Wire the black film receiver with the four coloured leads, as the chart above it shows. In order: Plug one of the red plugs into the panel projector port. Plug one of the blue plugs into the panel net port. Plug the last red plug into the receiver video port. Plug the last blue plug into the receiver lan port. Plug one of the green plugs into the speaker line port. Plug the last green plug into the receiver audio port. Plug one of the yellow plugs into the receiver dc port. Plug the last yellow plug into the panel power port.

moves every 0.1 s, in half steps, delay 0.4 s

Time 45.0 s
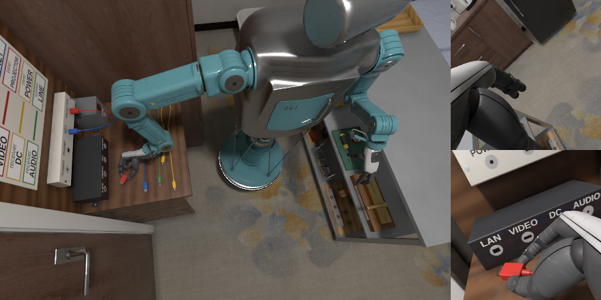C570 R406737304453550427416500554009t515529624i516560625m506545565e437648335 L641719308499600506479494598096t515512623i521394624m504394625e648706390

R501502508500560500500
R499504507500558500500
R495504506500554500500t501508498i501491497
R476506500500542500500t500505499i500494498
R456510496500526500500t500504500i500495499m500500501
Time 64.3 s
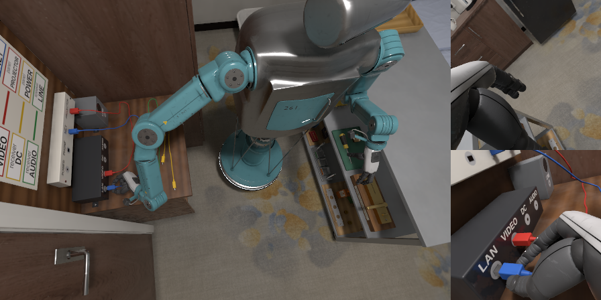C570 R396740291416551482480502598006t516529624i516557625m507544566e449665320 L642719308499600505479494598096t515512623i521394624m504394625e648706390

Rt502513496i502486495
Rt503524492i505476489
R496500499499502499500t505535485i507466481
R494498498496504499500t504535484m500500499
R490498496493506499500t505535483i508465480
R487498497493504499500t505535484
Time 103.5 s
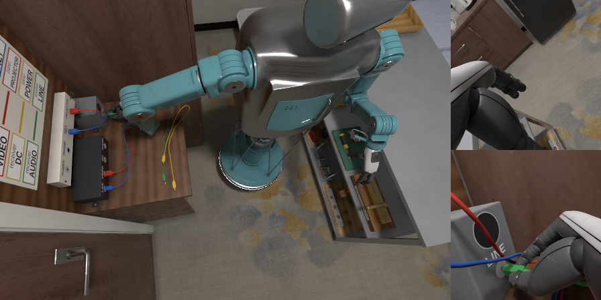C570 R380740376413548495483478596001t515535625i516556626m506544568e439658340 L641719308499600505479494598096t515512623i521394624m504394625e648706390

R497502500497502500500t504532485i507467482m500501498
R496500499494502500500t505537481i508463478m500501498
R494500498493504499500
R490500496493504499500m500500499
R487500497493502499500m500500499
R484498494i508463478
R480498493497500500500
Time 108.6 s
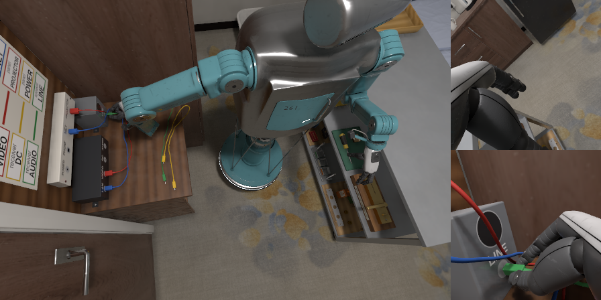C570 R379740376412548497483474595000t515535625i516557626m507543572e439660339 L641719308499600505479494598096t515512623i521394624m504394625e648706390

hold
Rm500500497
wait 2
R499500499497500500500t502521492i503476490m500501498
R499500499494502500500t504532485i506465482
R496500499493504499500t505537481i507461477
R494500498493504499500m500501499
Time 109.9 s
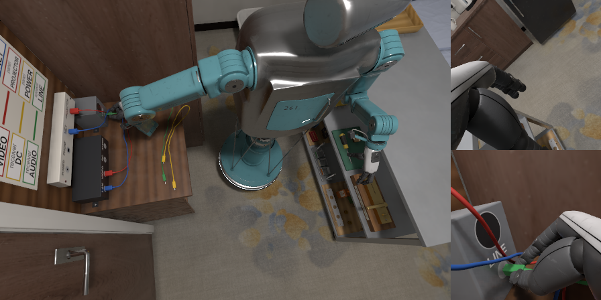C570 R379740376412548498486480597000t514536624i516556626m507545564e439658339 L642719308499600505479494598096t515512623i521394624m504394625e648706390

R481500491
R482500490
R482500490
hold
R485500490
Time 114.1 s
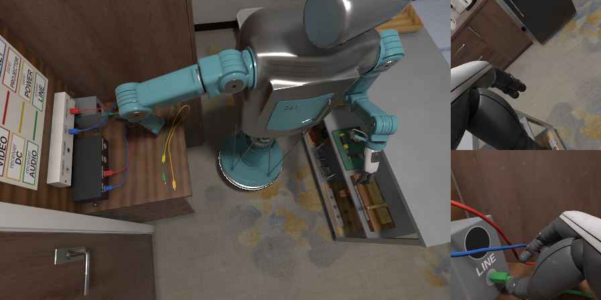C570 R389734377412548497484477596014t515526624i516568625m506544574e437652339 L641719308499600505479494598096t515512623i521394624m504394625e648706390

hold
hold
hold
hold
R503500500
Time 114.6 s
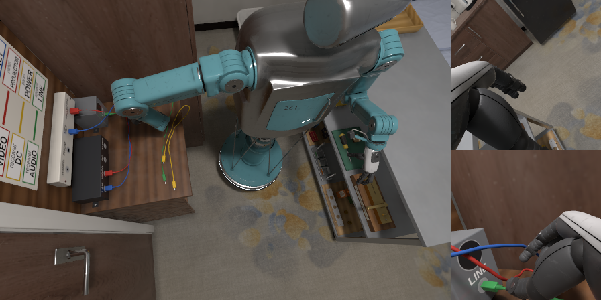C570 R393730378412548497484477596014t515526624i516568625m506544574e436648339 L641719308499600506479494598096t515512623i521394624m504394625e648706390

R513502498500500494500
R525504496502500489500
R538504493503500481500
R550504491504500477500
R556506491505500473500
R556506491505500473500
R548506491504500477500
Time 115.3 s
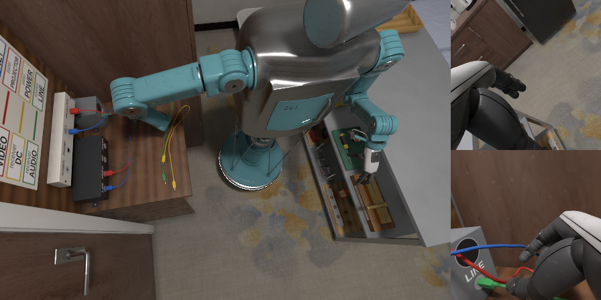C570 R398731377416555498482477596014t515526624i516568625m506544574e436646338 L641719308499600506479494598096t515512623i521394624m504394625e648706390

R541506493503500481500
R532506494503500484500
R522504496502500489500
R513502498
hold
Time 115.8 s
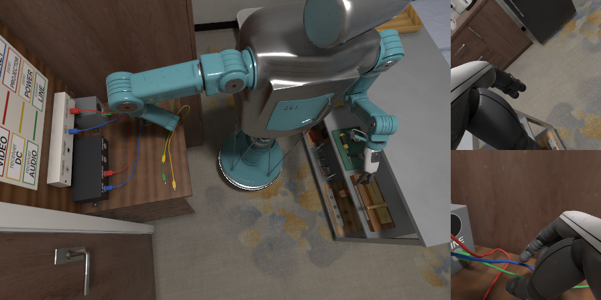C570 R411733375429570500478477595014t515526624i516568625m506544574e435641338 L641719308499600505479494598096t515512623i521394624m504394625e648706390

R500500500
hold
hold
R495486485499488501500t500494500i499506500
R492472466499474501500t500488500i499512500
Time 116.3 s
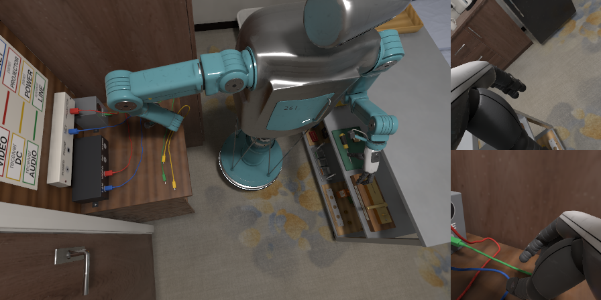C570 R416734374433575501476478594014t515526624i516568625m506544574e435640338 L641719308499600506479494598096t515512623i521394624m504394625e648706390

R492460445495458503500t500488500i500512500
R496456429493446505500
R499458422489440504500
R504466420486438504500
R512476423485438502500
R518486425484438500500
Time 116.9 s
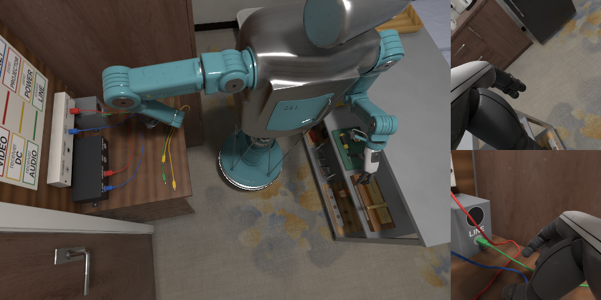C570 R414726363435573481452479585032t515515624i515580625m506544574e435635339 L641719308499600505479494598096t515512623i521394624m504394625e648706390

R525500429481438497500
R531510434481440494500
R536522441481440494500
R541532448483440493500
R545546455483440493500
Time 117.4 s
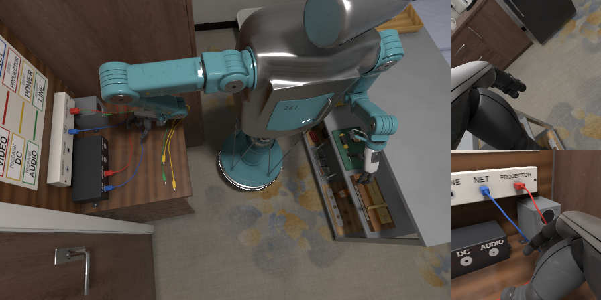C570 R418721341457567440414489549034t515513624i515581625m506544574e435633339 L641719308499600506479494598096t515512623i521394624m504394625e648706390

R547554462483440493500
R545556467485446492500
R541550472488456495500
R531542477490468496500
R522532482493478499500
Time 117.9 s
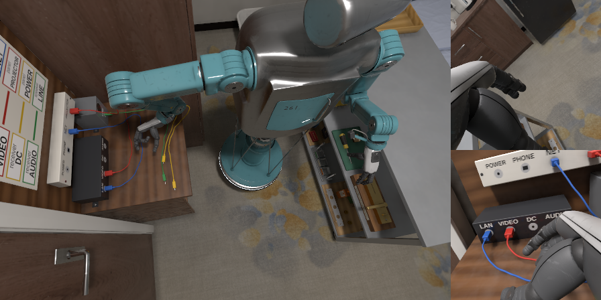C570 R431730327500557418400498499034t515513624i515581625m506544574e436646340 L641719308499600506479494598096t515512623i521394624m504394625e648706390

R511516488496488499500
R504506496
R500500500
hold
hold
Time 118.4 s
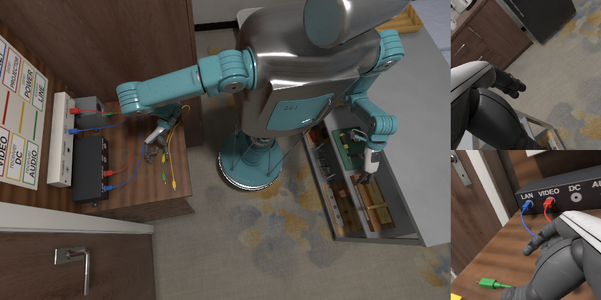C570 R439739321525549417404500472034t515513624i515581625m506544574e438656342 L641719308499600506479494598096t515512623i521394624m504394625e648706390

R501504490t500506500i500495500e502502491
R506510478
R512516462i500495500
R514520454501500501500t500504500i500495500
R513520455t500504500i500495500
R512520462i500495500
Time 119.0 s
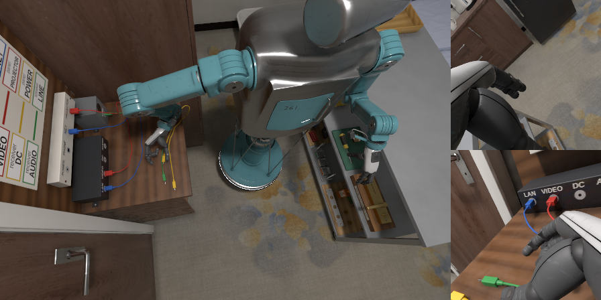C570 R440740319525549417404500472028t515517624i515577625m506544574e438657341 L641719308499600505479494598096t515512623i521394624m504394625e648706390

R510520471t500504500i500495500
R506520478t500504500i500495500
R503518487t500504500i500495500
R504514493t500504500i500495500
R501508496t500504500i500495500
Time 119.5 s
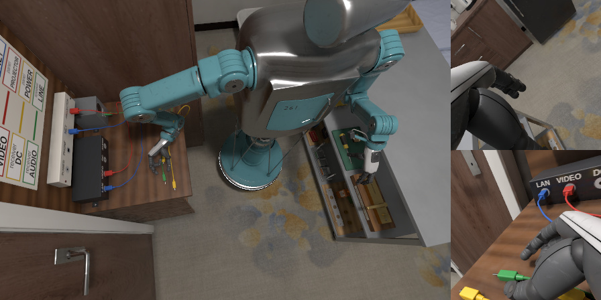C570 R443745309524550417404500472020t515522624i516571625m506544574e439659339 L641719308499600506479494598096t515512623i521394624m504394625e648706390

Rt499504500i500495500
Rt499505500i500495500
Rt499505500i500494500
Rt498505500i500494500
Rt498505500i500493500
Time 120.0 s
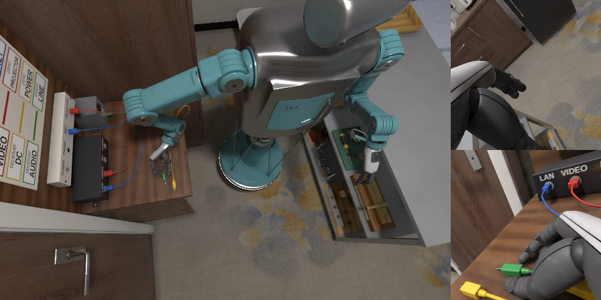C570 R443748307524550417404499472012t517527625i516564626m506544574e440661338 L642719308499600505479494598096t515512623i521394624m504394625e648706390

Rt498506499i500492499
Rt498506499i500492499
Rt498502499i500495498
Rt499506498i501492497m500500499
Rt500510497i502488496m500500497
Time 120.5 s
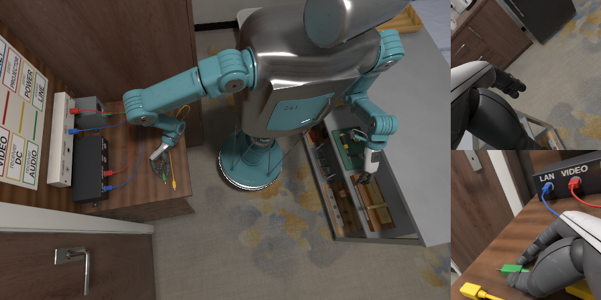C570 R443748306524550417404499472002t517533625i516558627m506544574e440661338 L641719308499600505479494598096t515512623i521394624m504394625e648706390

Rt500512496i502487495
Rm500500497
Ri502488496m500500497
Rm500500497
hold
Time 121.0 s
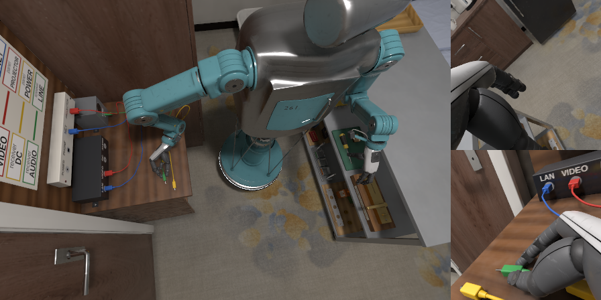C570 R443748306524550417404499472001t517534625i516556626m506544572e440661338 L641719308499600505479494598096t515512623i521394624m504394625e648706390

Rt499511497m500500497
hold
hold
R501488501501506499500m500500497
R503470503501514499500
R500452503500526500500t500509497i501489496m500500497
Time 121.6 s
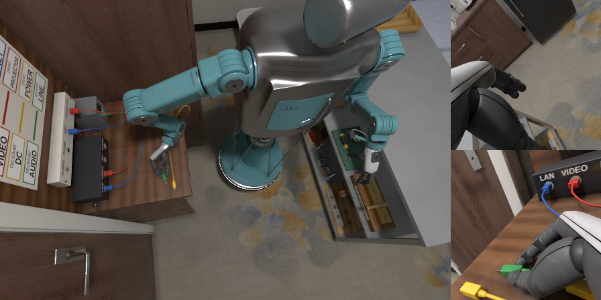C570 R443748306524550417404499472001t517535624i517556626m506544567e440661338 L641719308499600505479494598096t515512623i521394624m504394625e648706390

R495444509500534500500t501506498i501492497m500501498
R481452521500546500500t501505499i501494498m500501500
R468466530499554501500t501507498i501493498m500500502
R460476537499558501500t501509498i501492498
R458480538500560500500t501510497i501491497m501500500
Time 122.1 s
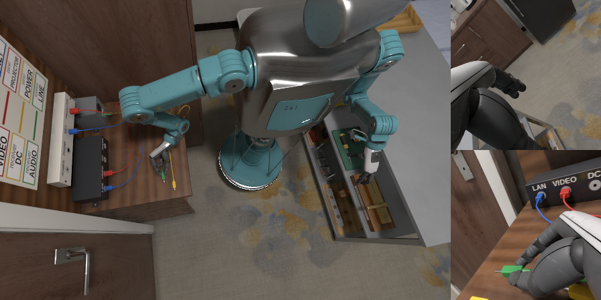C570 R442738308506550414400500493002t516533624i516556626m506545563e438655338 L641719308499600505479494598096t515512623i521394624m504394625e648706390

R458480538500560500500t501511497i501489496m500500499
R457482537499560501500i501488496m500500498
R454486537499558501500t502512497i502488496
R451492537500558500500
R447504539500560500500t501510497i502490496
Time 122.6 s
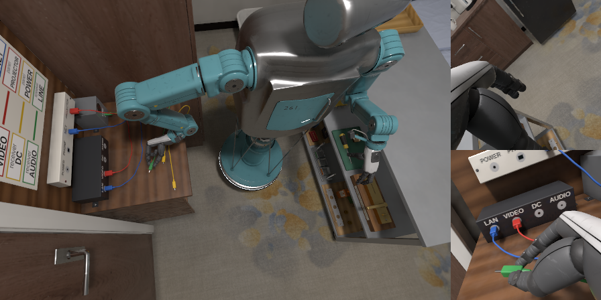C570 R431732317466550421408500539001t516534624i516556626m507545564e437651337 L641719308499600505479494598096t515512623i521394624m504394625e648706390

R445516542500560500500t501511497i502489496
R442524545500560500500t501511496i502488495m500501499
R440526543500560500500t501512496
R440528541501558499500t501511496i501488496
R438526534501550499500
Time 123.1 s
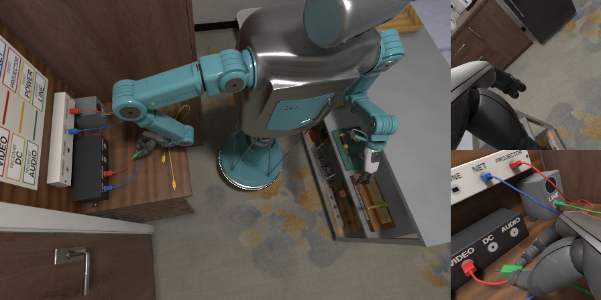C570 R416732328430550449441500581001t516534625i516556626m506545563e437648336 L641719308499600505479494598096t515512623i521394624m504394625e648706390

R437522519500534500500
R439516505500518500500
R450510499501508499500
R466506496
R481504497t501509497i502489496
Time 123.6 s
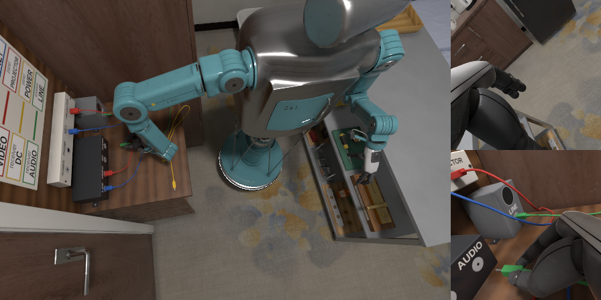C570 R400738339414549485483500598001t517534624i516556626m506545562e438650335 L641719308499600506479494598096t515512623i521394624m504394625e648706390

Rt500506499i501493498m500499501
Ri501494498m500499502
Rm500499503
R500498500
R497498500t501506498m500500502
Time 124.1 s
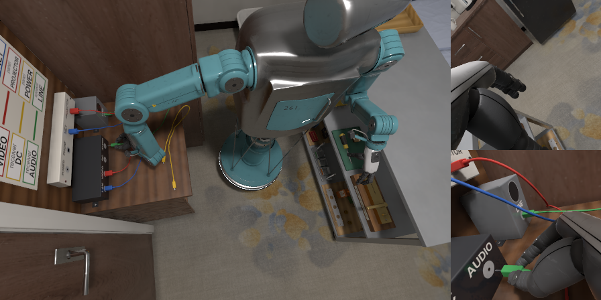C570 R392740339414550488486500599002t516534624i516556626m506545562e438651335 L641719308499600506479494598096t515512623i521394624m504394625e648706390

R490498502500498500500
R486498501
R484498500
R489500498
R491500498
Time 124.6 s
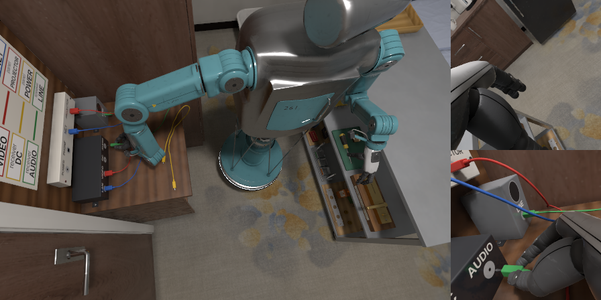C570 R391740339414550488486500599001t516534625i516557626m506544566e438651335 L641719308499600506479494598096t515512623i521394624m504394625e648706390

R491500498
R491500498
R493500499i501493498m500500501
Rt501508498i501492497
Ri501491497m500500499
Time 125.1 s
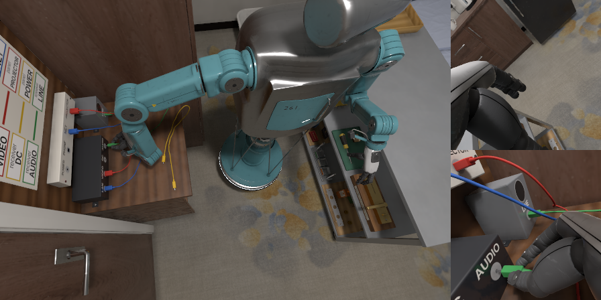C570 R388740338414550487485500599001t516534624i516556626m506544566e438651335 L641719308499600506479494598096t515512623i521394624m504394625e648706390

Rt502510498i502490497m500500497
Rt502511497i502489496
Rt503515495i503484494
R494500500497500500500t504525490i505474488m500500501
R493500499494502500500t505536482i507464480m500501500
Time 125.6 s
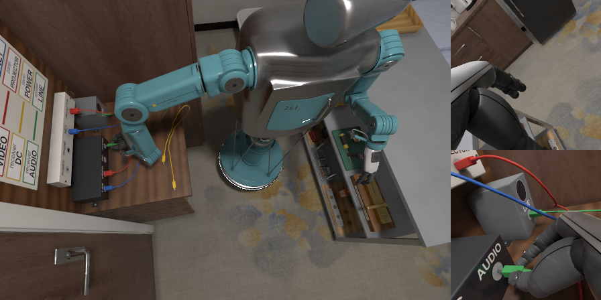C570 R388740338414550487485500599001t516534624i516556626m506545565e438651335 L642719308499600505479494598096t515512623i521394624m504394625e648706390

R491500498493504499500i507464479m500500499
R488500495493506499500i508464479
R486498495493504499500m500500499
R486500495494502500500t506535482
R481498494
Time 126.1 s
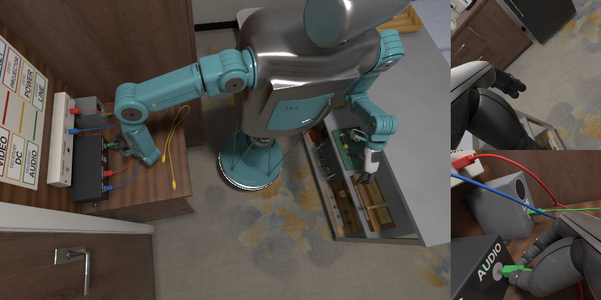C570 R387740338414550487487504599000t516536624i516556626m507545564e438650335 L642719308499600505479494598096t515512623i521394624m504394625e648706390

R478498491
R475498492
R474498490
hold
R481498491t504534482i508463478
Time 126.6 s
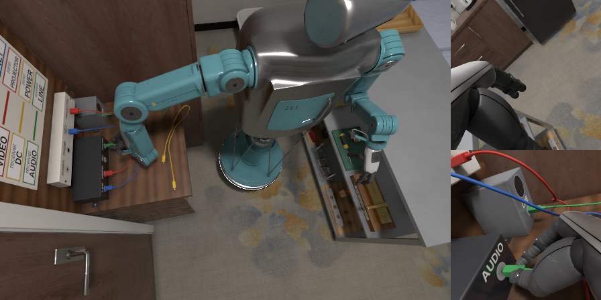C570 R385740337414550487489506599000t516536624i516556626m507545563e438650335 L642719308499600505479494598096t515512623i521394624m504394625e648706390

hold
R484498494
R489500498504496501500
R494500500509494502500
R496500502
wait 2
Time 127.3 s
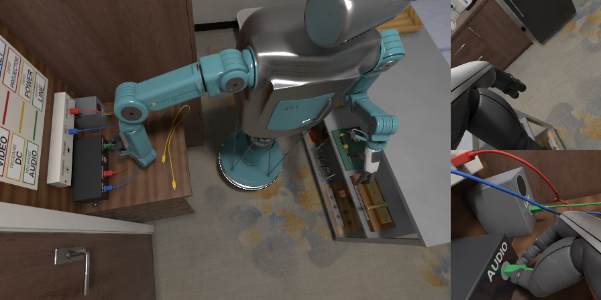C570 R385740337415550488489506599000t514537623i516557626m507545563e438650335 L642719308499600505479494598096t515512623i521394624m504394625e648706390

R500500500500500500500
hold
hold
hold
Rt504529486i507467483
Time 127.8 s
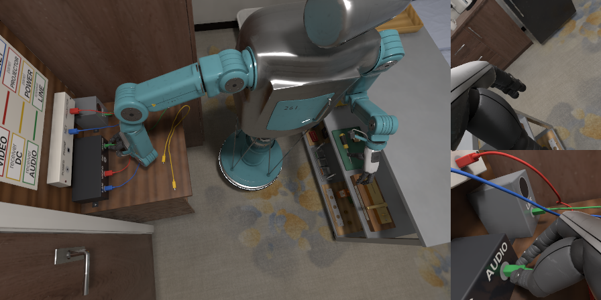C570 R385740337414550488487503599000t515537624i516557626m507545563e438650335 L641719308499600506479494598096t515512623i521394624m504394625e648706390

R497500500t501513496i502485495
R494500500t500499500i500501500
R494500500501498501500t500499500
Rt500499500i500502500
Rt501499500i500502500
Rt500496499i499504499m500500501
Rt501490500i499510499m500501503
Rt500484500i499514499m500499507
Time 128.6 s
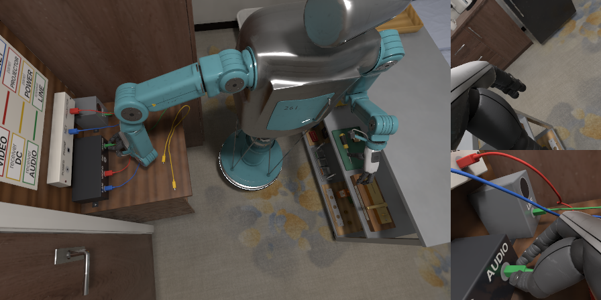C570 R384740337414550487486502599003t514534624i516559626m507545563e438651335 L641719308499600506479494598096t515512623i521394624m504394625e648706390

Rt500483501i500516500m500499504
Rt500487500i500513500m500497505
Rt500493500m500499505
hold
hold
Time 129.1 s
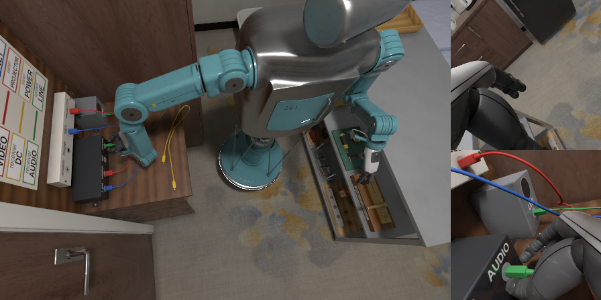C570 R384740337414550487486502599024t515520624i515573625m507544569e438651335 L641719308499600506479494598096t515512623i521394624m504394625e648706390

hold
Rm500500501
hold
R511490502
R530476505
R553462509500488500500
R572454513500474500500
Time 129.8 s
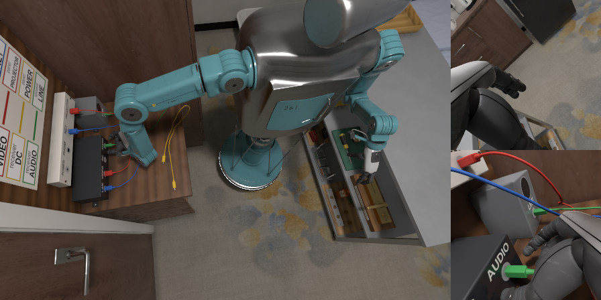C570 R384740337414550487486502599034t515513624i515580625m507543574e438651335 L641719308499600506479494598096t515512623i521394624m504394625e648706390

R577460515500458500500
R572472513499448501500
R567480511500442503500
R564482512501442501500
R564488512501442501500
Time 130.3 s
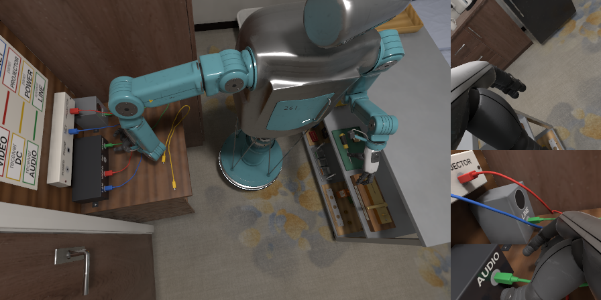C570 R399731339418550473470502595034t515513624i515580625m507543574e436641336 L641719308499600505479494598096t515512623i521394624m504394625e648706390

R566498510500442500500
R564514509499442501500
R563528510499442501500
R561536509500440503500
R563538507501442501500
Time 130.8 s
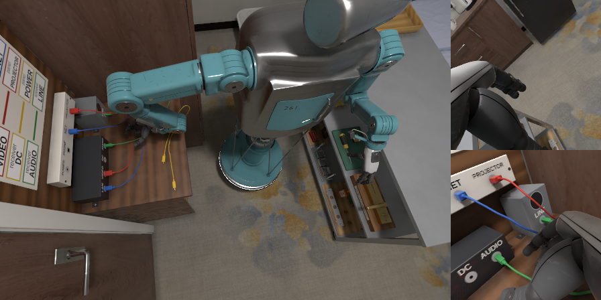C570 R415727340439550439430501571034t515513624i515580625m507543574e436645339 L641719308499600506479494598096t515512623i521394624m504394625e648706390

R557536505500448500500
R547532504500454500500
R537526503500464500500
R527518503500474500500
R514510502500486500500
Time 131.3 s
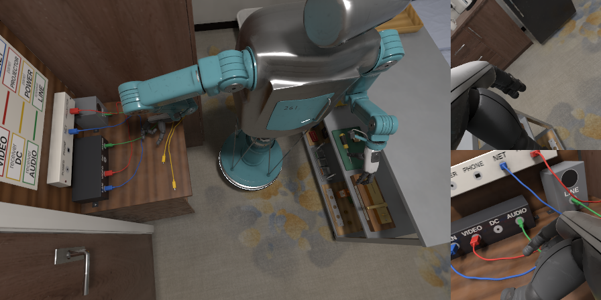C570 R433735342477550416404500526034t515513624i515580625m507543574e439661345 L641719308499600506479494598096t515512623i521394624m504394625e648706390

hold
hold
R501504490t500502500i500498500
R501510477t500505500i500495500
R502516464500498500500t500505500i500495500
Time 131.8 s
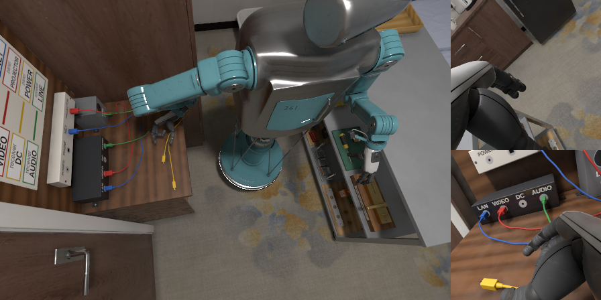C570 R441740342498549413400500502034t515513624i515580625m507543574e441667348 L641719308499600505479494598096t515512623i521394624m504394625e648706390

R502520456t500505500i500495500
R502520456503498500500t500504500i500495500
R502520462t500504500i500495500
R501520472t500504500i500495500
R502520480t500504500i500495500
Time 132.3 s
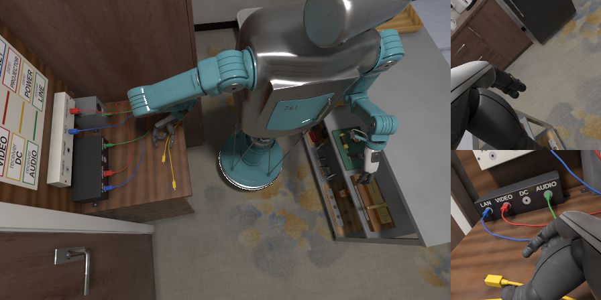C570 R442743335499549413400500501027t515517624i515575625m507543574e442667346 L641719308499600506479494598096t515512623i521394624m504394625e648706390

R501516487t500504500i500495500
R501512493t500504500i500494500
R500510497i500494500
Rt498504500i500494500
Ri500494500
